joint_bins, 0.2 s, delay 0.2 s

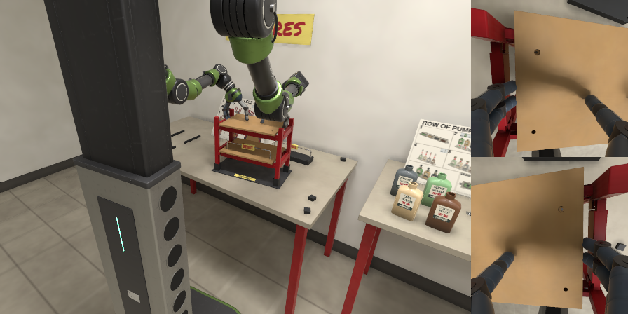R joints -1 36 64 48 -93 97, 690 -106 1029, 4 14 -99, -1 -99 -14, 94, tips 0 -59 146, 12 52 147, -12 52 147. L joints -2 37 63 48 -93 96, 690 98 1030, 4 -14 -99, -1 -99 14, 94, tips 0 59 145, 12 -52 147, -12 -52 147. Torso joints 761. Base. Camera -543 -519 1477, 80 40 -44, 45 -89 1

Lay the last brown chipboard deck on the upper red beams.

129 128 129 128 127 129 157 128 128 128 128 130 127 128 130 127 129 128 130 128 127 129 156 128 128 128 128 126 128 128 126 128 128 128 128 128
